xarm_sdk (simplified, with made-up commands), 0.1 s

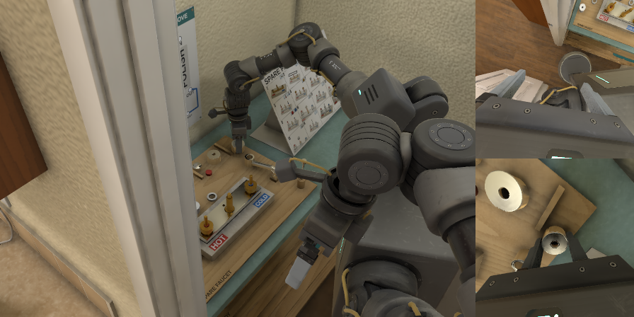R 481 -528 34, 0 0 -100, 33 -94 0, 45. L 196 243 554, 21 2 -98, -36 -93 -10, 110. Base. Camera 217 658 1129, 16 -70 -69, -98 -21 0
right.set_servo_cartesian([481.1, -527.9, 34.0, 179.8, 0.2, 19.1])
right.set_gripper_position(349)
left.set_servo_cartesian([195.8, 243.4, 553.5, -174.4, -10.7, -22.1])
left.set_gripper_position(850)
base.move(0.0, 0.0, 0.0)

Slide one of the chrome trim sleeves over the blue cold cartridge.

right.set_servo_cartesian([481.0, -527.3, 38.9, 179.8, 0.2, 19.1])
right.set_gripper_position(279)
left.set_servo_cartesian([195.7, 243.5, 553.5, -174.4, -10.7, -22.1])
